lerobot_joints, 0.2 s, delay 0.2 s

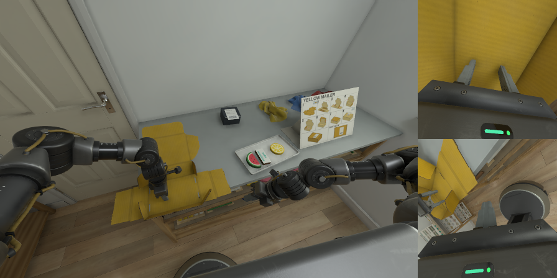R joints 57 65 -100 131 -28 -25 -32, 348 -226 879, 22 52 -82, -25 -79 -56, 0. L joints 80 15 -115 96 -63 -12 84, 464 126 835, 0 0 -100, -100 -7 0, 51. Torso joints 817. Base. Head -11 46. Camera 128 -16 1513, 68 -13 -72, -19 -98 0
{"right_j1.pos": 57.2, "right_j2.pos": 64.9, "right_j3.pos": -100.2, "right_j4.pos": 130.6, "right_j5.pos": -27.7, "right_j6.pos": -25.0, "right_j7.pos": -32.1, "right_grip.pos": 0, "left_j1.pos": 80.5, "left_j2.pos": 15.0, "left_j3.pos": -115.1, "left_j4.pos": 95.7, "left_j5.pos": -63.5, "left_j6.pos": -11.8, "left_j7.pos": 84.0, "left_grip.pos": 47, "t1.pos": 816.6, "forward.pos": 0.0, "left.pos": 0.0, "turn_left.pos": 0.0, "pan.pos": -11.2, "tilt.pos": 46.2}

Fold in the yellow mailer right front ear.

{"right_j1.pos": 56.4, "right_j2.pos": 66.1, "right_j3.pos": -100.5, "right_j4.pos": 131.2, "right_j5.pos": -25.5, "right_j6.pos": -26.6, "right_j7.pos": -40.7, "right_grip.pos": 0, "left_j1.pos": 80.5, "left_j2.pos": 15.1, "left_j3.pos": -115.1, "left_j4.pos": 95.4, "left_j5.pos": -63.3, "left_j6.pos": -11.5, "left_j7.pos": 83.7, "left_grip.pos": 47, "t1.pos": 816.4, "forward.pos": -0.2, "left.pos": 0.0, "turn_left.pos": -0.1, "pan.pos": -11.2, "tilt.pos": 46.2}
